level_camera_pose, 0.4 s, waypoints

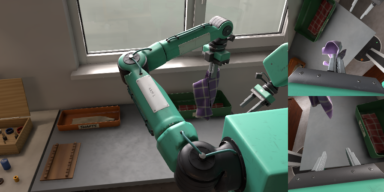R 464 679 950, -70 71 -11, -11 4 99, 59. L 273 474 924, -2 100 8, 47 8 -88, 2. Base. Camera 829, -2 52 85, 100 4 0
R616670488430571489489504599059 L568618481498600508547508412002 B500500500

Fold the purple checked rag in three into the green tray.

R610669486420560498496498600059 L568616481498600508554508416000
